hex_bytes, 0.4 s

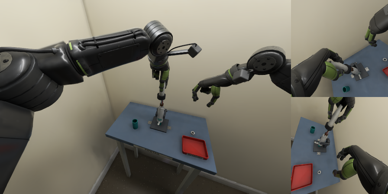R 257 266 353, 1 100 0, -62 0 79, 43, tips 15 18 125, 24 75 126, 6 75 126, -10 40 66, -22 39 60. L 77 216 391, 1 100 -1, -30 -1 -96, 16, tips 14 -30 124, 25 -61 126, 6 -62 125, -10 -43 56, -22 -42 50. Base. Camera 486, 0 57 82, 100 0 0

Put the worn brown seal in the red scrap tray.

9489997C9800800800BFF80D8987D67FA7A77E88007B57E37FE7FD7F98008008004D69ED7978017F5800FCB800800800800800800800800800800800800800800800800800800
